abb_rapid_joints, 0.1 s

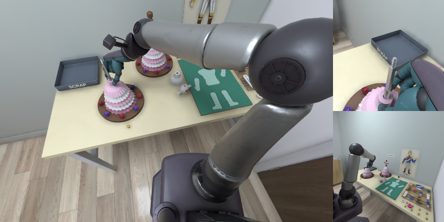R joints 0 15 40 96 34 44 -24, 381 384 150, -38 30 -87, 62 78 0, 10, tips 14 29 124, 15 63 125, 7 45 63, -10 43 56, -22 42 51. Torso joints 436. Base. Camera 9 157 546, 52 2 -86, 3 -100 0
MoveAbsJ [0.0,14.7,39.9,96.4,33.9,44.3,-24.3], vmax, fine, tool0;
g_MoveTo 9.8;
Set_thumb [14.2,29.0,123.9];
Set_index [15.2,63.0,125.1];
Set_middle [6.9,44.6,63.3];
Set_ring [-10.3,43.1,55.5];
Set_little [-21.9,41.7,50.7];
Set_torso [436.2];
Set_base [0.0,0.0,0.0];

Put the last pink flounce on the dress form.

MoveAbsJ [0.0,14.8,39.9,96.7,34.0,43.8,-24.6], vmax, fine, tool0;
g_MoveTo 0.0;
Set_thumb [15.2,37.2,122.7];
Set_index [16.4,55.1,122.8];
Set_middle [6.9,44.6,63.2];
Set_ring [-10.1,42.6,55.6];
Set_little [-21.3,41.2,51.3];
Set_base [0.0,0.1,0.0];
